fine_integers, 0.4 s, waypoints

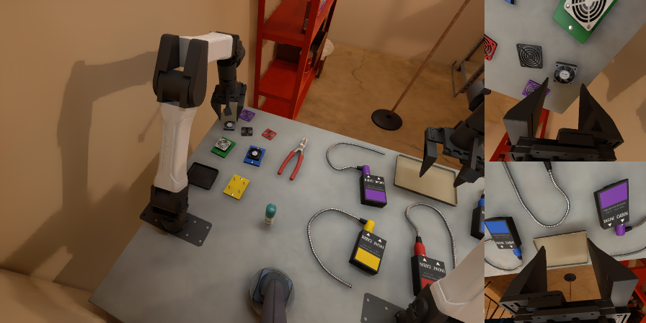R 398 -295 119, -4 -2 -100, -1 100 -2, 75. L 448 324 37, 3 -1 -100, -30 95 -2, 58. Camera -94 30 635, 53 24 -81, 41 -91 0
39806,-29512,11859,87,-30985,309,7500,44765,32372,3683,-4720,30740,-204,5800

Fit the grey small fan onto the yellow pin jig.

39804,-29511,11859,88,-30985,309,7500,44973,32481,2873,-4758,30750,-202,5800
